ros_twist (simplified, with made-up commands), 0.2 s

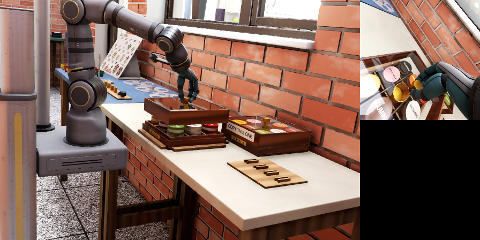R 343 -154 934, 0 -1 -100, 96 29 0, 17, tips 13 24 104, 18 55 105, 4 52 105. Base. Camera -254 -1232 1175, 46 85 -25, 89 -45 9

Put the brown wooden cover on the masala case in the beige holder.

twist: {linear: {x: 0.016, y: 0.014, z: -0.010}, angular: {x: -0.04, y: 0.08, z: 0.09}}
gripper: {position: 0.002}
thumb: {thumb_x: 0.000, thumb_y: 0.000, thumb_z: 0.000}
index: {index_x: 0.000, index_y: 0.000, index_z: 0.000}
middle: {middle_x: 0.000, middle_y: 0.000, middle_z: 0.000}
cmd_vel: {linear: {x: 0.000, y: 0.000}, angular: {z: 0.00}}
